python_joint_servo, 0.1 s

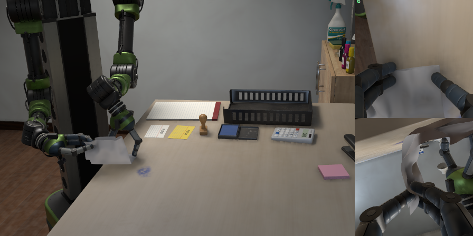R joints 22 -5 99 -108 33 26, 602 -225 90, 65 76 1, -75 64 19, 0, tips 0 -7 146, 12 3 147, -12 4 147. L joints -38 29 76 -38 -92 -112, 574 -86 17, 0 -1 -100, 81 58 0, 51, tips 0 35 145, 12 -34 146, -12 -34 146. Torso joints 502. Camera 1964 -700 714, -80 48 -36, 53 84 -6
right.servo_j([0.377, -0.088, 1.724, -1.883, 0.582, 0.449])
right.gripper.move(0.000)
right.move_thumb(0.000, -0.007, 0.146)
right.move_index(0.012, 0.003, 0.147)
right.move_middle(-0.012, 0.004, 0.147)
left.servo_j([-0.670, 0.514, 1.327, -0.660, -1.602, -1.954])
left.gripper.move(0.051)
left.move_thumb(0.000, 0.035, 0.145)
left.move_index(0.012, -0.034, 0.146)
left.move_middle(-0.012, -0.034, 0.146)
torso.move(0.502)

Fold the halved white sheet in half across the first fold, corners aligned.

right.servo_j([0.395, -0.040, 1.698, -2.085, 0.684, 0.782])
right.move_thumb(0.000, 0.010, 0.137)
right.move_index(0.012, -0.011, 0.140)
right.move_middle(-0.012, -0.010, 0.140)
left.servo_j([-0.670, 0.512, 1.313, -0.662, -1.592, -1.946])
left.gripper.move(0.054)
left.move_thumb(0.000, 0.037, 0.146)
left.move_index(0.012, -0.034, 0.147)
left.move_middle(-0.012, -0.034, 0.147)
